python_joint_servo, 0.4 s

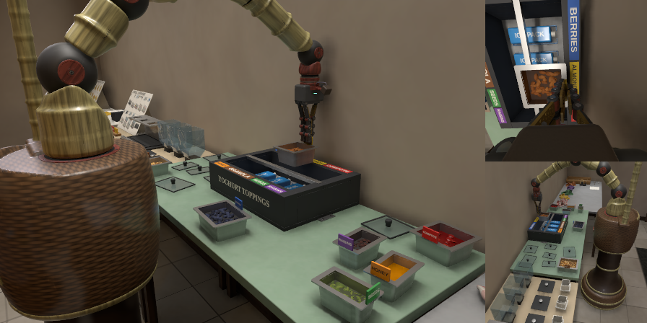R joints 3 41 21 64 0 54 -92, 755 -42 194, -1 0 -100, 100 -2 -1, 3. Torso joints 324. Base. Camera -120 -944 491, 53 80 -29, 83 -56 -3
arm.servo_j([0.057, 0.718, 0.375, 1.113, -0.005, 0.942, -1.610])
arm.gripper.move(0.003)
torso.move(0.324)
base.move(0.000, 0.000, 0.000)

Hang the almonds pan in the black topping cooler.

arm.servo_j([0.060, 0.761, 0.384, 1.094, -0.005, 0.913, -1.612])
arm.gripper.move(0.000)
